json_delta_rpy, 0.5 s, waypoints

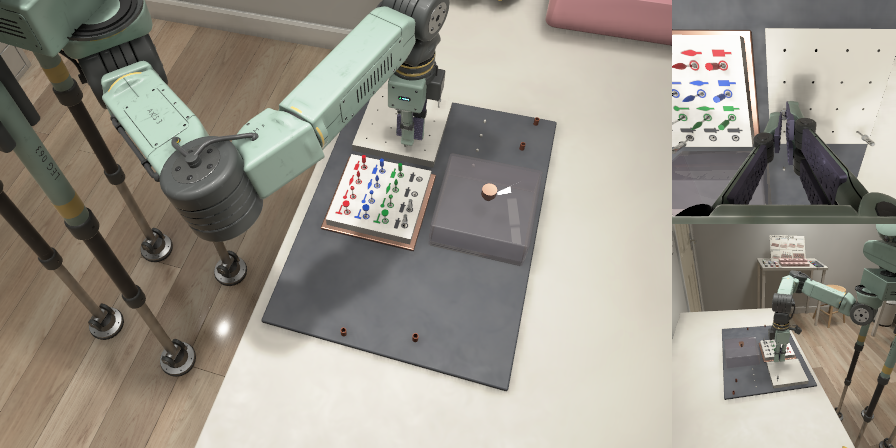R 644 140 841, 0 0 -100, -9 100 0, 5. Base. Camera 856 -524 1628, -27 48 -83, 92 40 -6

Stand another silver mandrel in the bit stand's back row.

{"arm": {"position": {"x": 19.3, "y": -35.0, "z": 30.7}, "rotation": {"roll": -0.1, "pitch": 0.6, "yaw": 0.0}, "grip": 0.00}, "base": {"forward": -0.2, "left": -0.2, "turn_left": 0.0}}
